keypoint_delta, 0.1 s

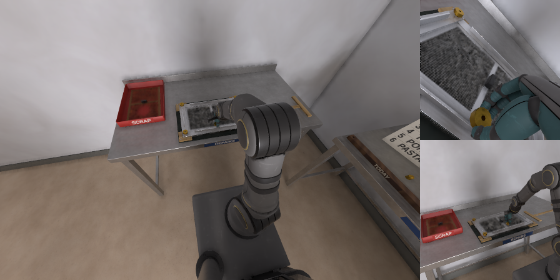R 39 562 515, -1 100 -1, -10 1 100, 19, tips 13 22 104, 19 55 105, 5 53 105. Base. Head -12 54. Camera 630, 0 81 58, 100 0 0

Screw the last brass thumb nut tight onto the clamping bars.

R569499515503500516499499485t501512497i499495499m499495498 E499500
